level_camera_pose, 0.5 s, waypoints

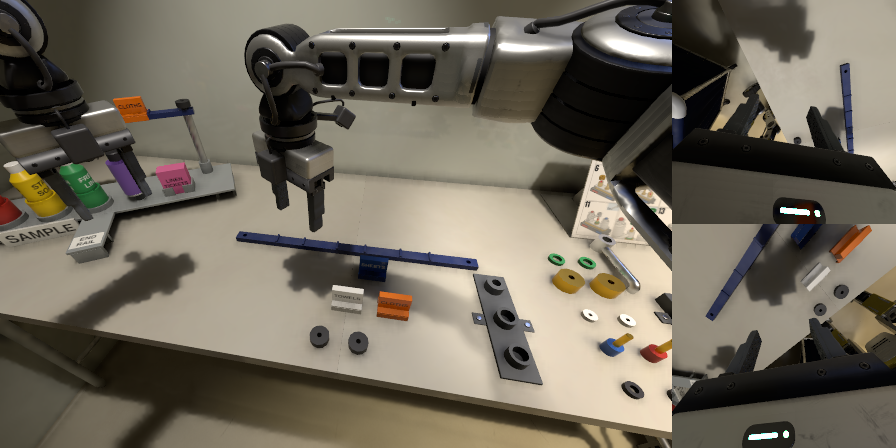R -60 270 330, -1 100 0, 74 1 -67, 68. L -325 234 317, 0 100 0, 67 0 74, 68. Base. Head 0 42. Camera 487, 0 67 74, 100 0 0
R485568332499600500574501433068 L419559329500600500567500574068 B500500500 E500500

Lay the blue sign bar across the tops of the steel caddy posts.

R485568332500600500574500432068 L419558329500600500567500574068 B500500422
